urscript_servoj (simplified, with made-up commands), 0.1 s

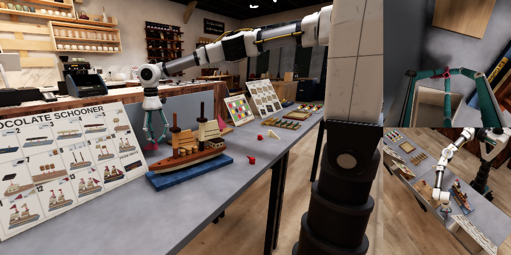R joints 88 0 -111 39 -76 74 55, 666 64 76, 0 0 -100, -96 29 0, 14, tips 0 -16 199, 10 6 198, -11 7 198. Torso joints 385. Base. Camera -13 535 386, 66 -69 -30, -73 -68 -3
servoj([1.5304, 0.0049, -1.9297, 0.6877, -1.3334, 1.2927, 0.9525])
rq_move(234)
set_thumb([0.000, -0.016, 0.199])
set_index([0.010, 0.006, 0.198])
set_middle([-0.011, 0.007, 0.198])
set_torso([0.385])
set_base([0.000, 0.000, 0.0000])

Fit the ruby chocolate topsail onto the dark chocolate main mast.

servoj([1.6044, 0.0610, -1.8920, 0.8026, -1.3327, 1.3408, 0.6284])
rq_move(255)
set_thumb([0.000, -0.008, 0.197])
set_index([0.003, 0.002, 0.196])
set_middle([-0.003, 0.002, 0.195])
set_base([0.000, 0.000, -0.0001])
